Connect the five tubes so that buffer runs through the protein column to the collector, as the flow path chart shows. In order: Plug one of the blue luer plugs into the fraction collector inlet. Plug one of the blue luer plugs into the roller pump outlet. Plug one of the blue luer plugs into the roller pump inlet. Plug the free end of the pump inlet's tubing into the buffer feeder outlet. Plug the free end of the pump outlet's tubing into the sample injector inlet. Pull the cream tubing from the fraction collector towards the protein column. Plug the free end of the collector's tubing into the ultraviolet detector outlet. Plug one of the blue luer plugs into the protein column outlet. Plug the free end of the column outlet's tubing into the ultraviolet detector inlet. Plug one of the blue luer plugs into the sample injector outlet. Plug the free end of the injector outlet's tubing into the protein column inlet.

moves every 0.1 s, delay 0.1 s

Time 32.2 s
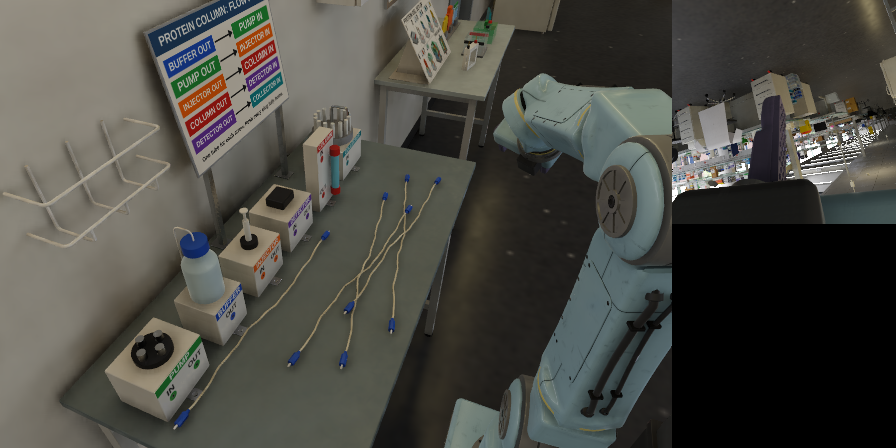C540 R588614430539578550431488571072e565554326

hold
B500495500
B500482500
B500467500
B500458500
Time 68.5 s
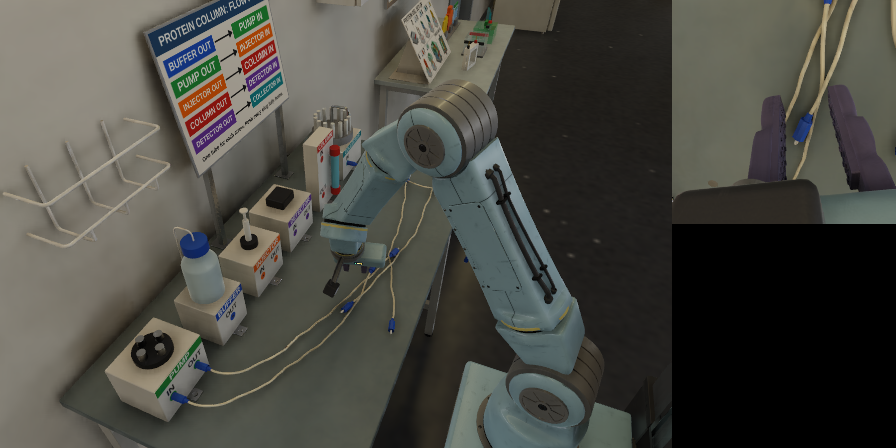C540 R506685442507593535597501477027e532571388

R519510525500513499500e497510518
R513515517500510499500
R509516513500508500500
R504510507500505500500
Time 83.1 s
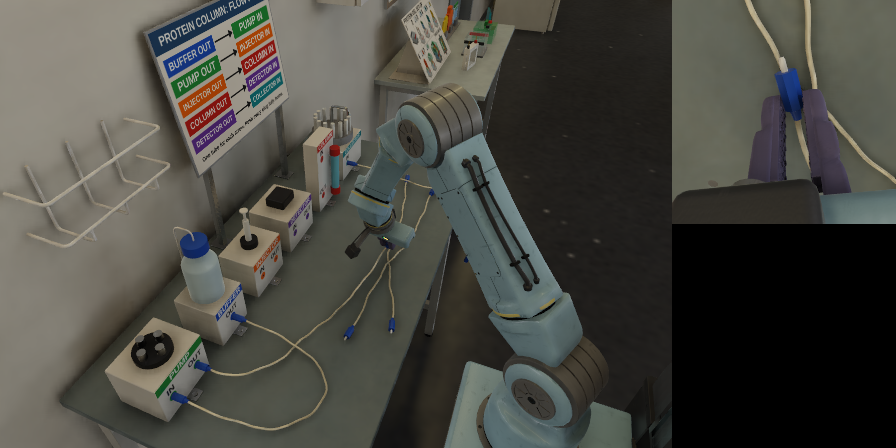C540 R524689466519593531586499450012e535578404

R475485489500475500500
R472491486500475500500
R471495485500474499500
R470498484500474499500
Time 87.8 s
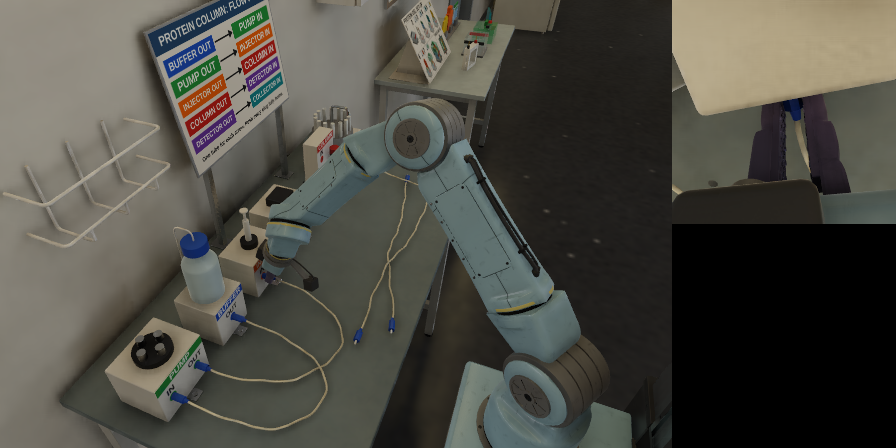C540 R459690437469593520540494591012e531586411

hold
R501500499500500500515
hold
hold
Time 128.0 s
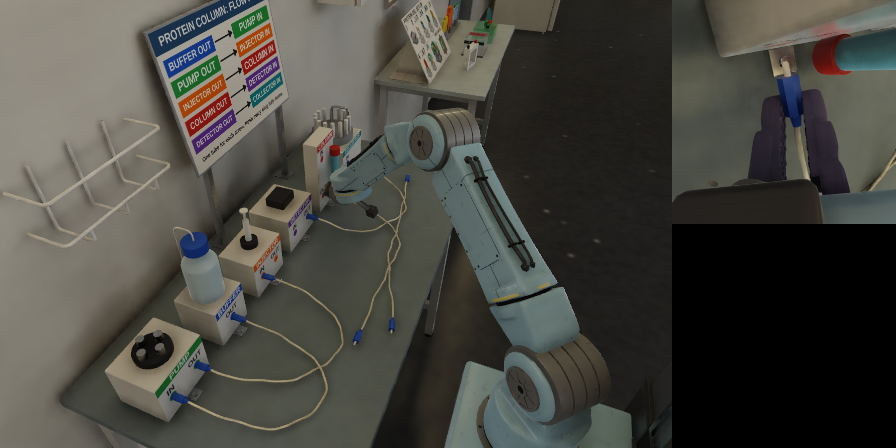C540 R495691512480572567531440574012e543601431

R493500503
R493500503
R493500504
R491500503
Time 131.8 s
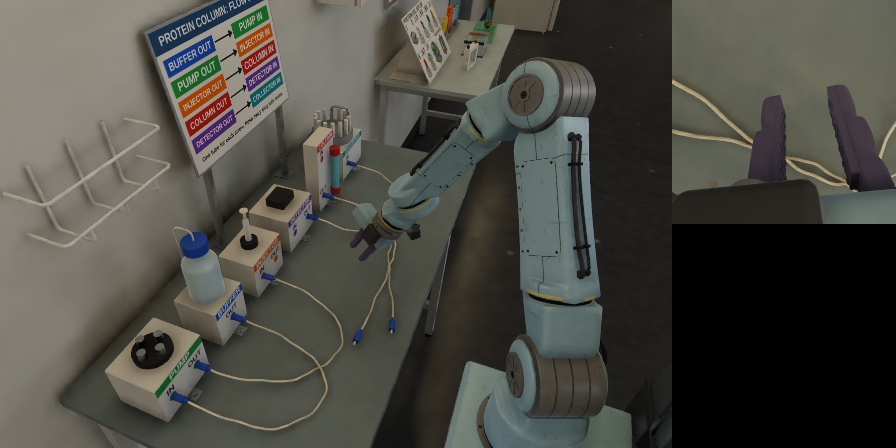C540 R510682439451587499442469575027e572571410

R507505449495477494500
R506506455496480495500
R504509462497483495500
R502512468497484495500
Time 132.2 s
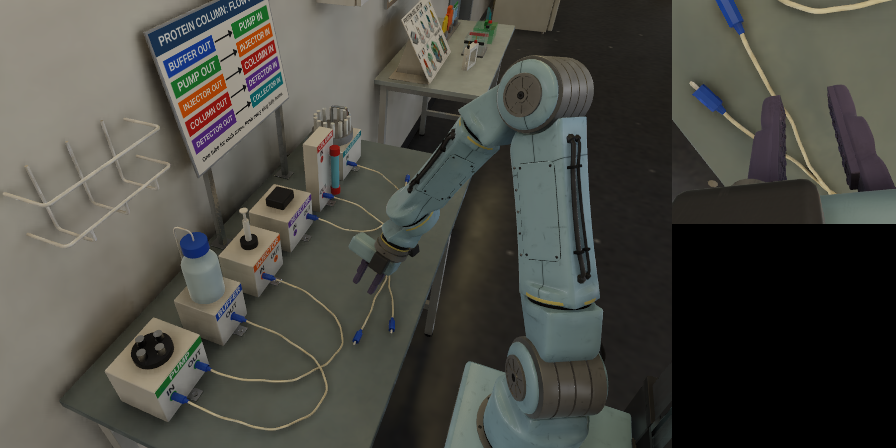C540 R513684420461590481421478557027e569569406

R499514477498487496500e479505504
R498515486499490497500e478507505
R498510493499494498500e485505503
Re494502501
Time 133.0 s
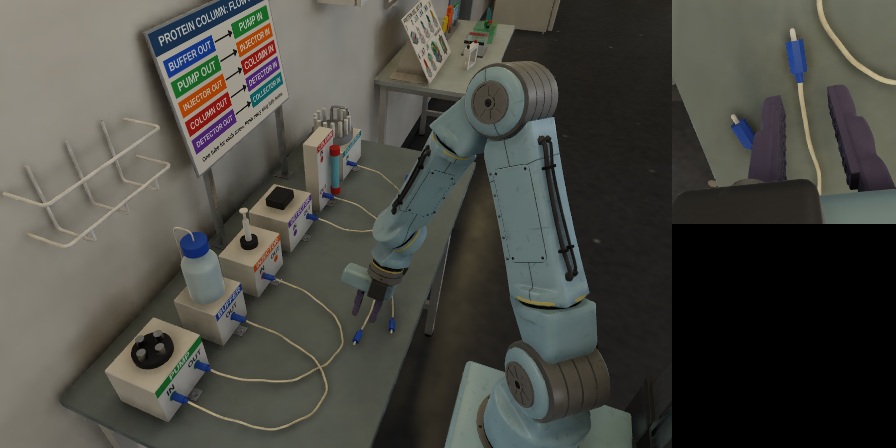C540 R513691409473592470409485539027e559572408

R495508496497501494500
R493511494497501492500
R494511495497501492500e472507496
R496511496e479507499
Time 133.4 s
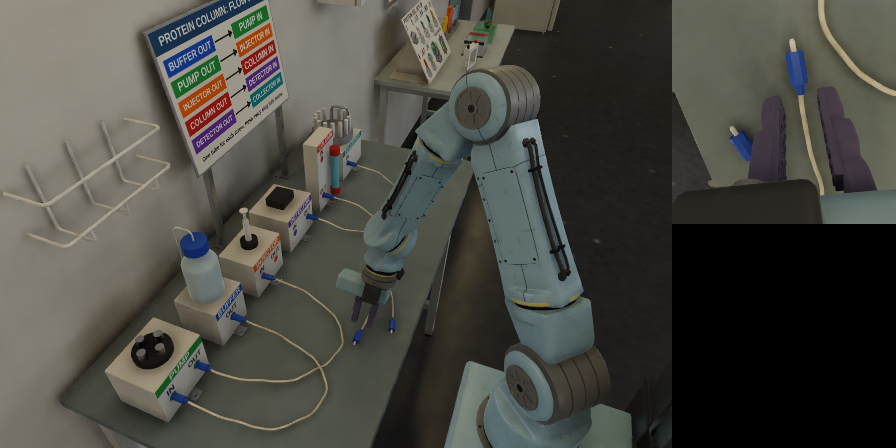C540 R510695407481593467409495540021e548574407

R498511497
R499510498
R498509499500500500479
R498506500
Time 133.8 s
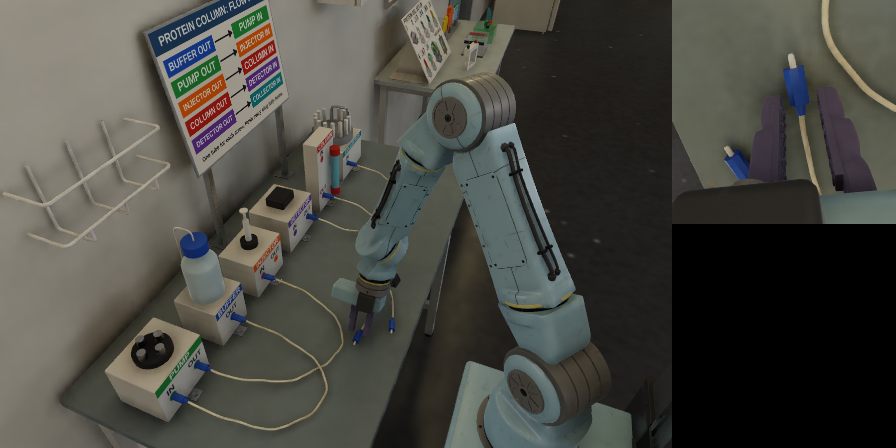C540 R509700406483593466409498541021e545577410

R498502501
R498500501
hold
hold
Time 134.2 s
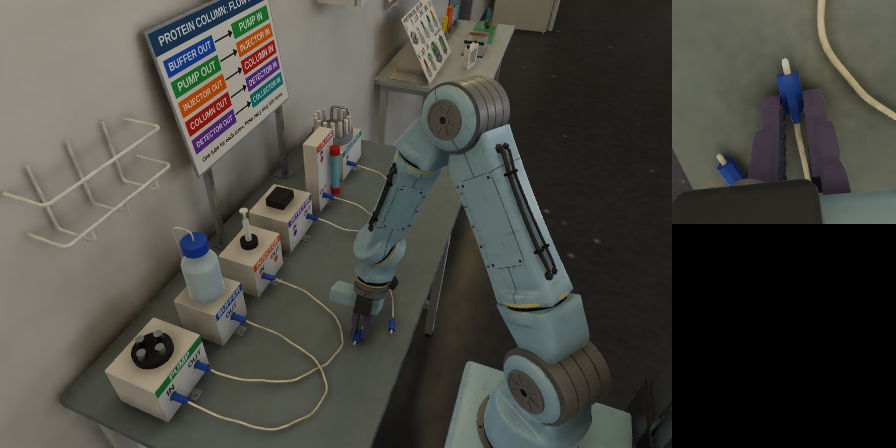C540 R508701406483592466409498541012e544578410

R499490502500501500500
R498480505500504500500
R496473511501511501500
R493471519501518501500
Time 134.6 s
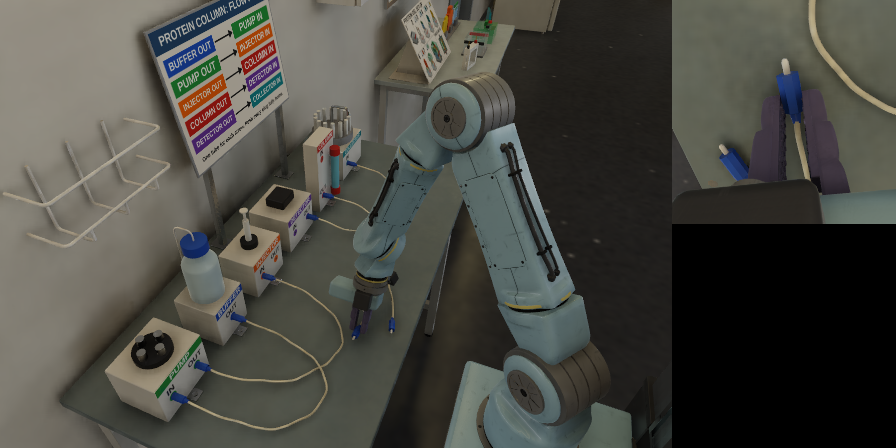C540 R508696407482593467410498543012e546575407

R490474530501523501500
R487482540501526502500
R487490546501526502500
R488496548501526501500
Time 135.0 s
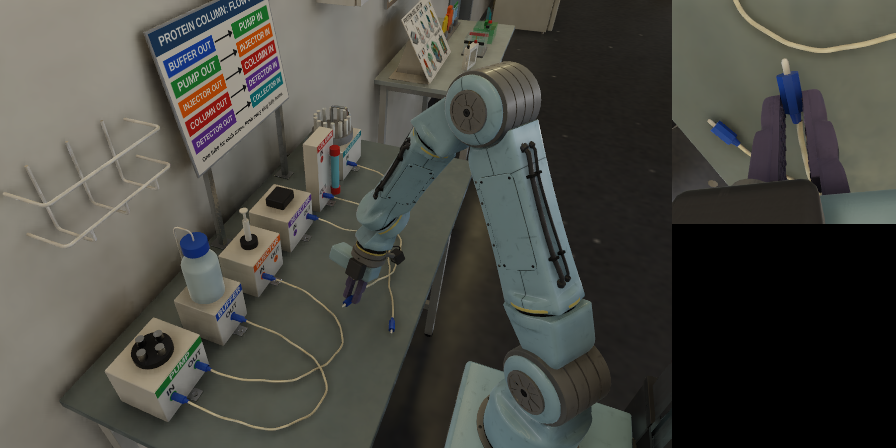C540 R503685422468592478433494574012e550570401

R487500548502527501500
R487501548503527501500
R488500549503527501500e491510510
R488500549503526500500e489511509
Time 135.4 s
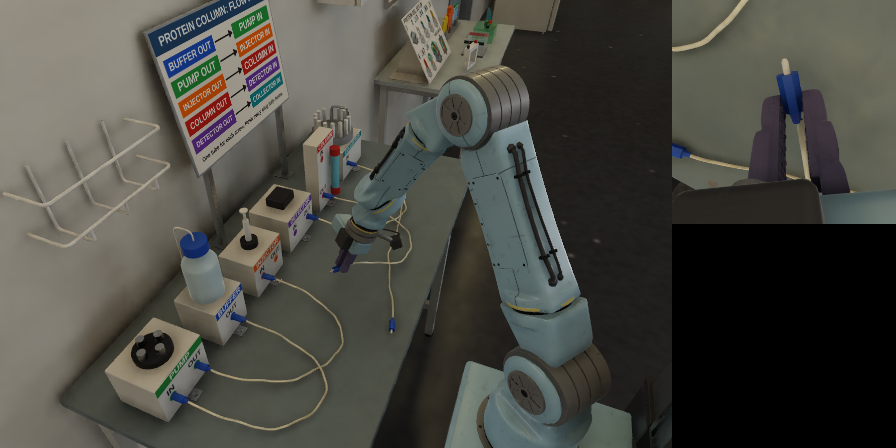C540 R498684444461592495468492594012e547574406

R489501550503527500500
R488501547503526500500
R488501541502523500500
R488503535502520500500
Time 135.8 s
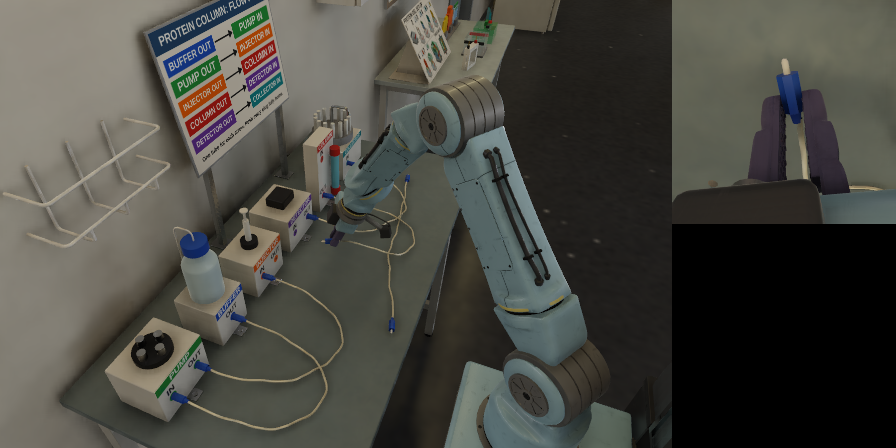C540 R493684465462592513507489599012e538580408

R487505528502517499500
R485506523502515499500
R485507516502513499500
R487507511502511500500
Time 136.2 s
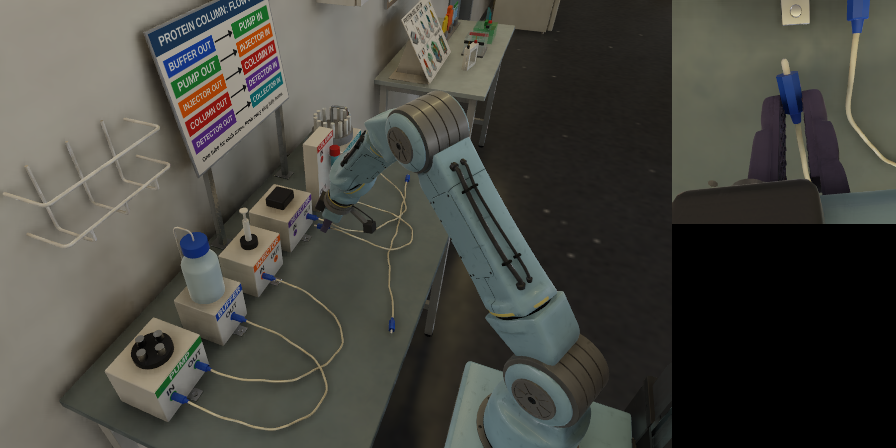C540 R487686477467591524532487594012e527587408

R492504505501506500500
hold
hold
hold
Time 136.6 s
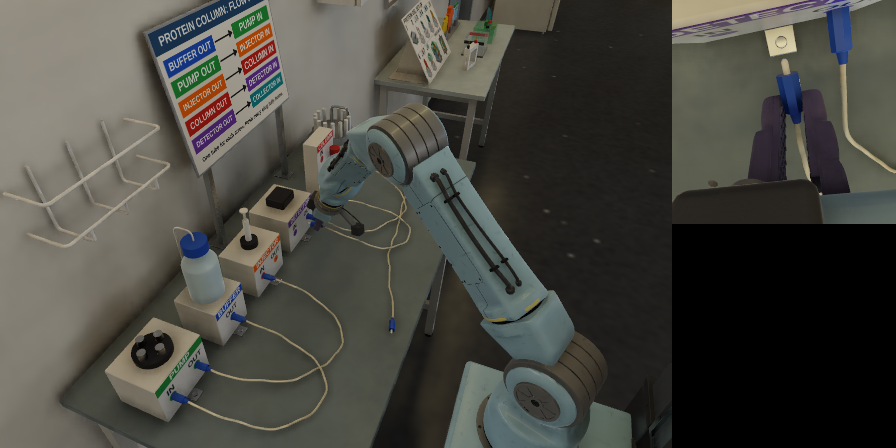C540 R484687479469591528539485591012e524589408

hold
R496503495
R492506489
R490506486
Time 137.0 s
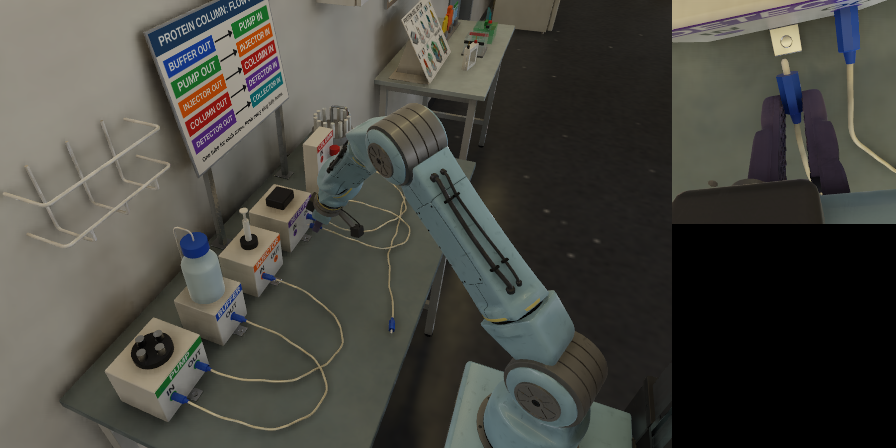C540 R482689476469591527538486591012e523589407

R490505488e496500496
R492504492
R494503496
R495501499
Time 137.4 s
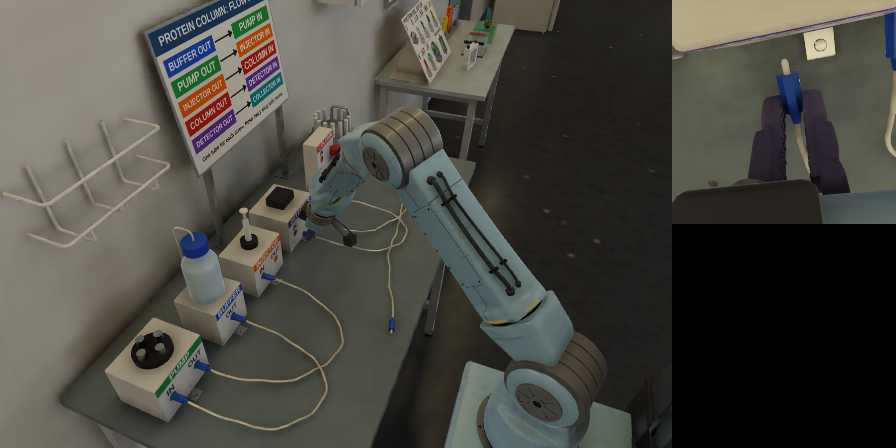C540 R478690472469591527538485591012e521589405

R495500502
R494500503
R493500503
R493500503
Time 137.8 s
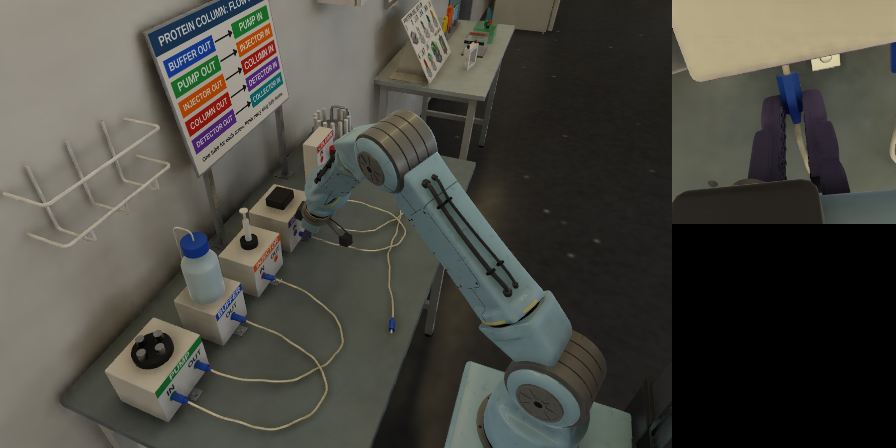C540 R476691473469591527538486591012e520590405

R493500503
R491500503
R489500503
hold
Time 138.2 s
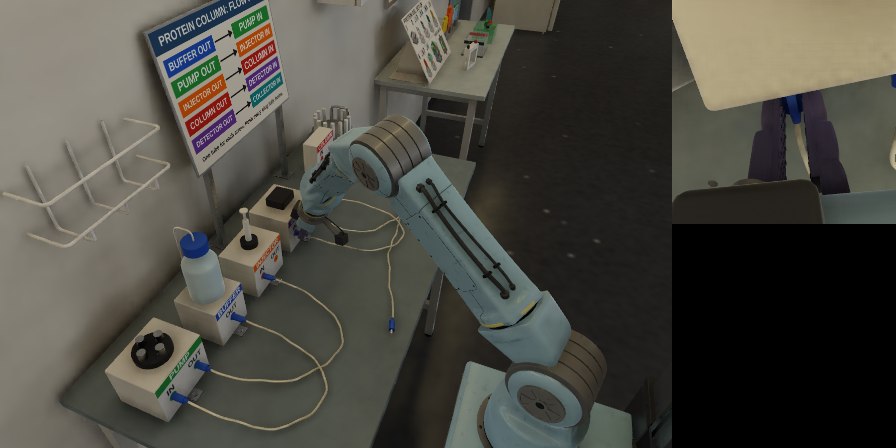C540 R474690474470591527539486591012e517592404

R493500502
hold
hold
R497500501
R501500500
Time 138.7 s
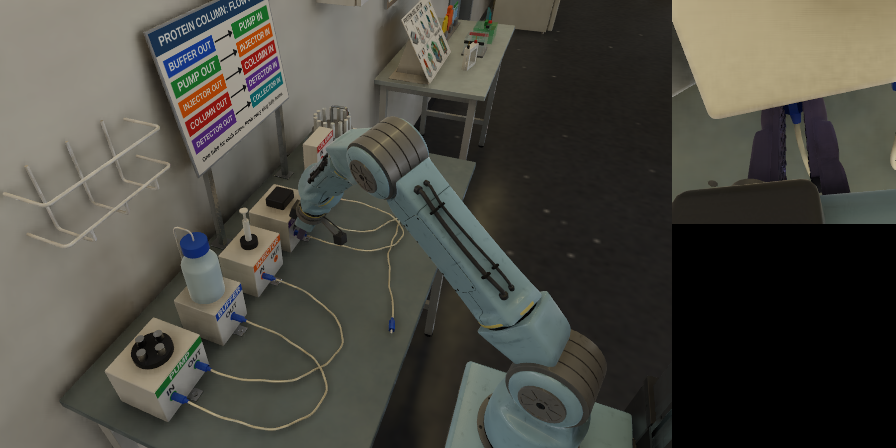C540 R474690474470592527539486591012e516593404

R502500500
R502500500500500500500
hold
hold
R501500500500500500515
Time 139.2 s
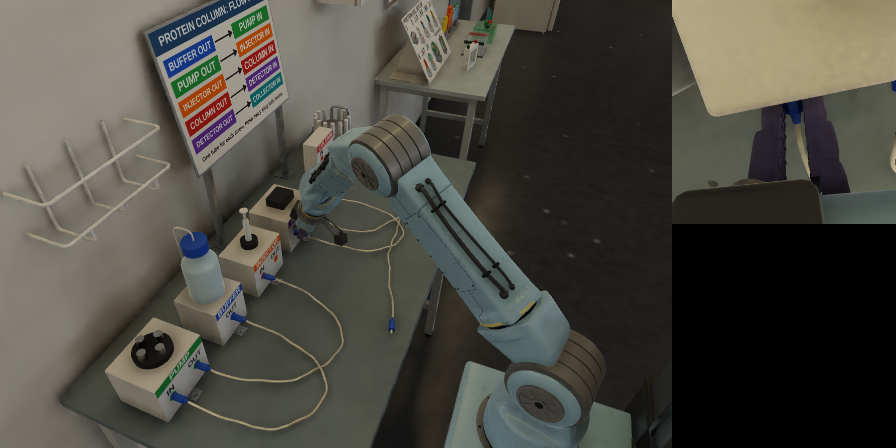C540 R474691474469591527538485591012e517592405

hold
hold
hold
hold
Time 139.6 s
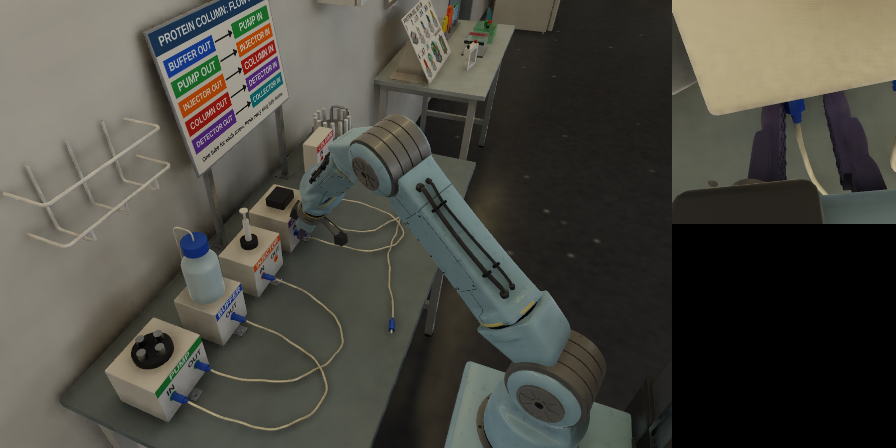C540 R474691474469591527538486591027e518592405

hold
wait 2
R503496497
R506492494
R511484490
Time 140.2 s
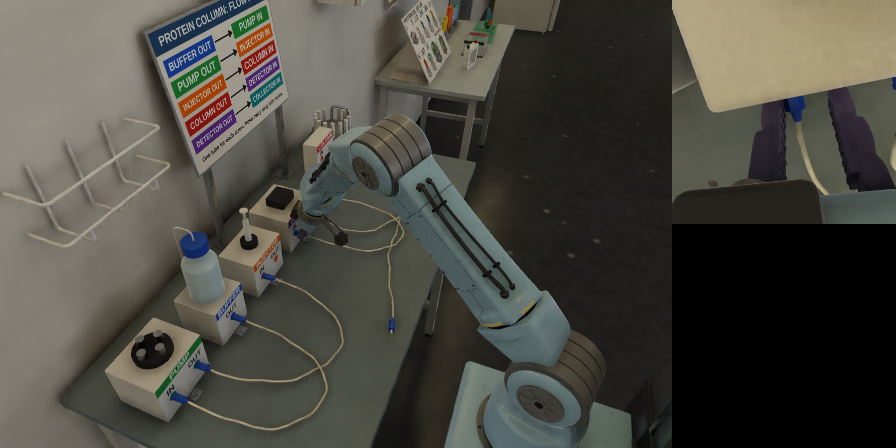C540 R474690474469591527538486591027e518591404

R517479488500499500500
R522481484500492500500e528476496
R525487482499483500500
R528492480499477500500
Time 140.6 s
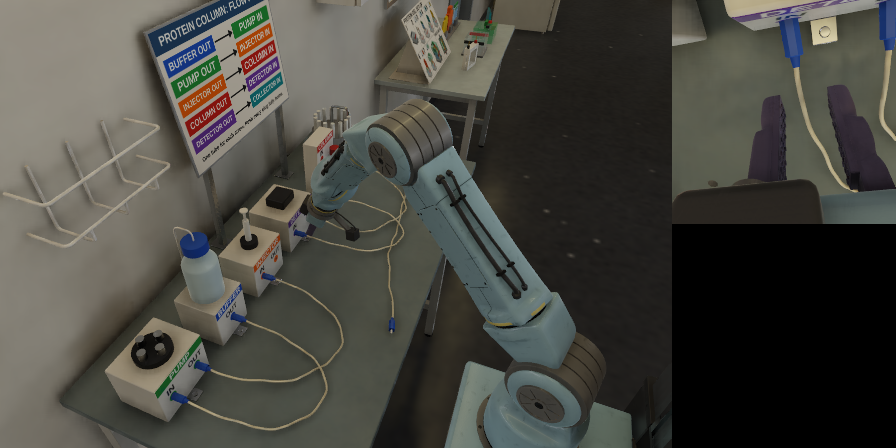C540 R483682467467591525531485594027e530580401

R527495477499474500500
R526498476499474500500
R526500475499474500500
R526502473499473500500
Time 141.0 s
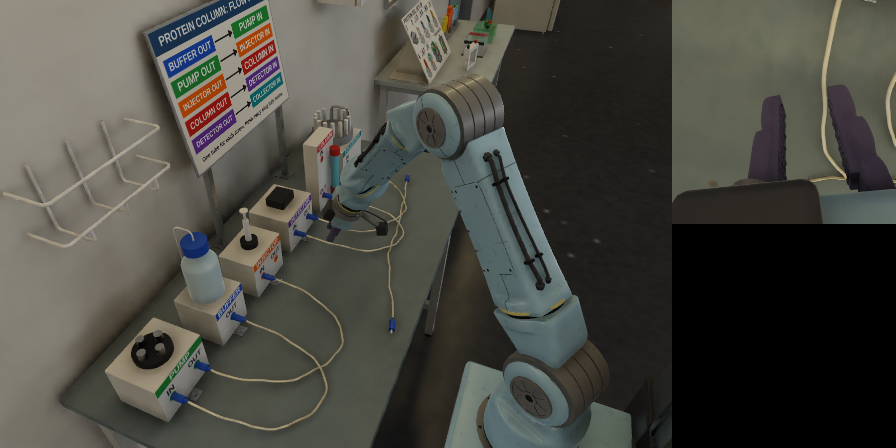C540 R493680459461591512498486599027e542575404

R525503472499473500500e525493505
R525503473499474500500e522495504
R525503473499474500500e518495502
R526503473499473500500e515496500
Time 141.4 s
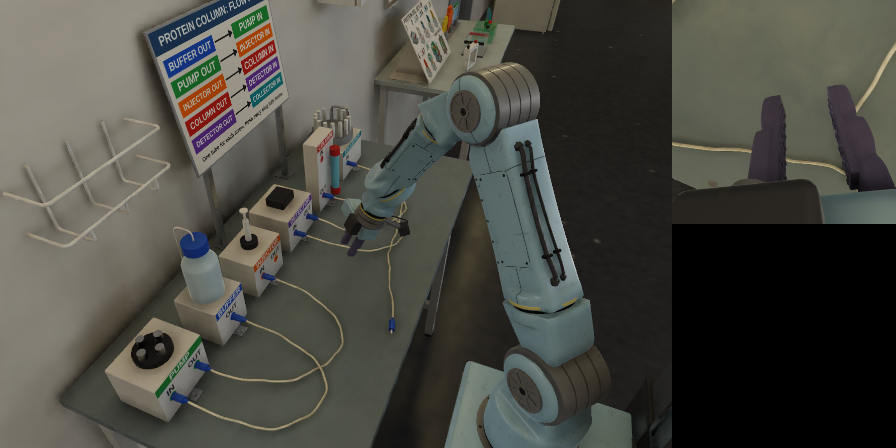C540 R505681447460592496459486590027e553572405

R526503473499473499500e513496499
R526503473499474499500
R526504473499474500500
R526505473500474500500
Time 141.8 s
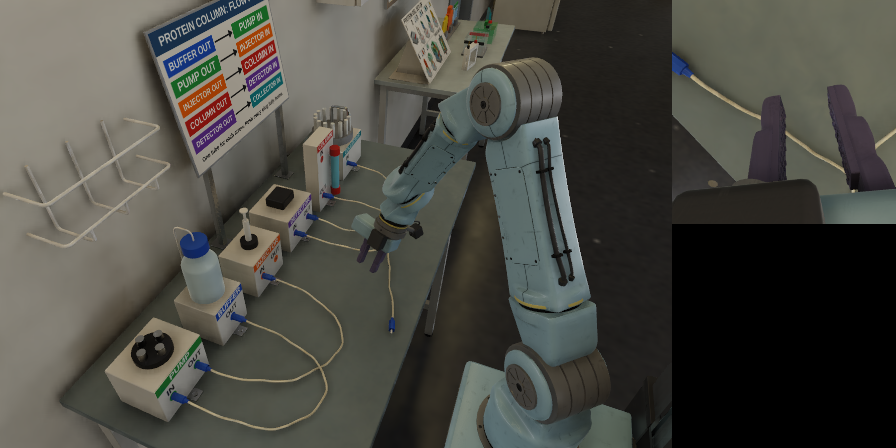C540 R518683433467592478423487562027e560569404

R525506473500474499500
R521510475500476499500
R516514478499477500500
R509515484499482500500
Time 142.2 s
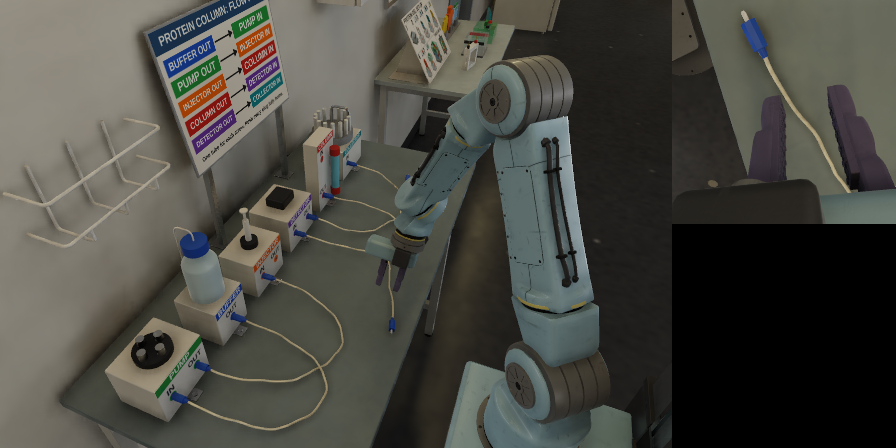C540 R528687421479592468405488529027e561569405

R503513490500487499500
R501508495500493499500
R500503499500498500500
hold
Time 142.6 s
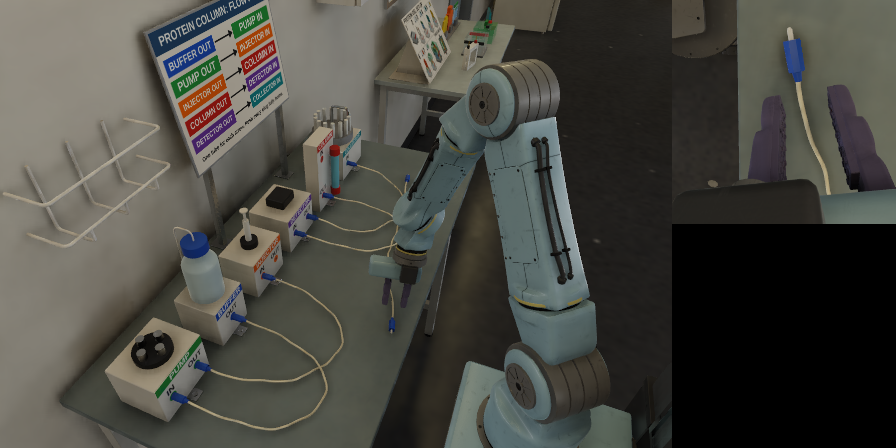C540 R529691418485592465401489512027e558571407

hold
R497508495500501500500
R496516490500502500500
R496517491500502500500
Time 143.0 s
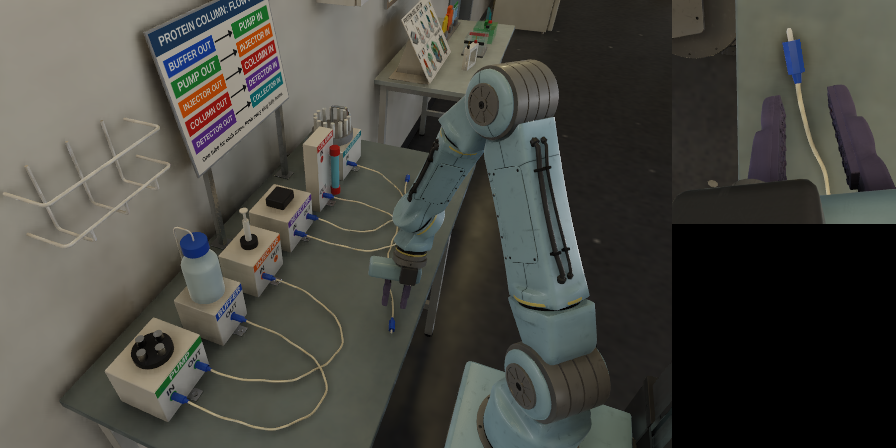C540 R528694416484592465402488513027e557573409

R497515494e489508507
R498513496e489508506
R499511498500500500473
R499506500
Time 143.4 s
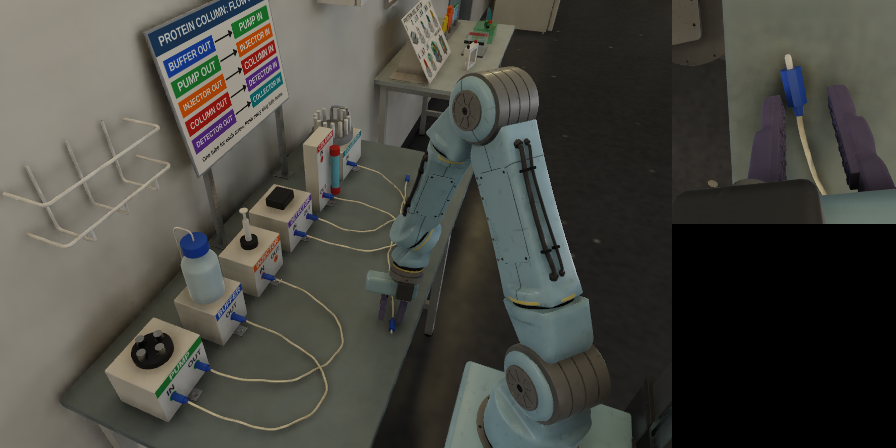C540 R527700414484592465402488515026e554577413

R497502500
hold
hold
hold
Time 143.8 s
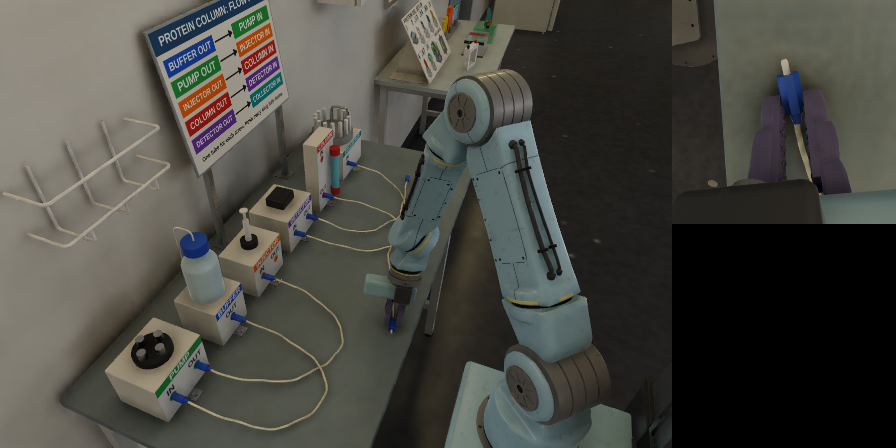C540 R527701414484592465402488515012e553577413

R498491501500502500500
R496482503500504500500
R493477505500511500500
R489476508500518500500
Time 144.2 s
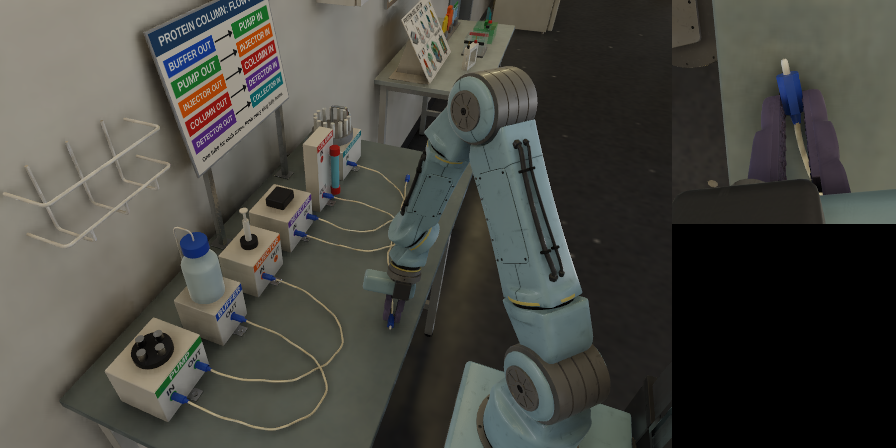C540 R525696414482592466403488520012e554573407

R483477513500523499500
R478479518500525499500
R474486521499526500500
R473493523500527500500
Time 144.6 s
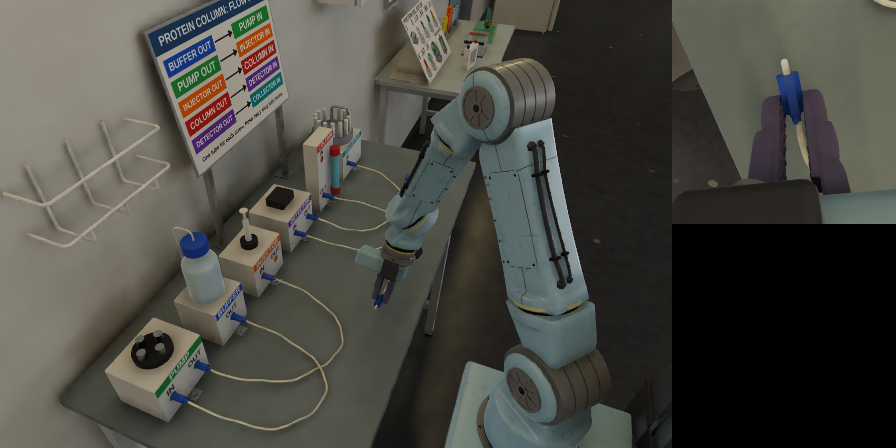C540 R517686421472592474416489553012e554569400

R471498525500527500500e492504503
R470499524500526500500e490505504
R472500524500526500500e487505502
R472500524500527500500e484506501
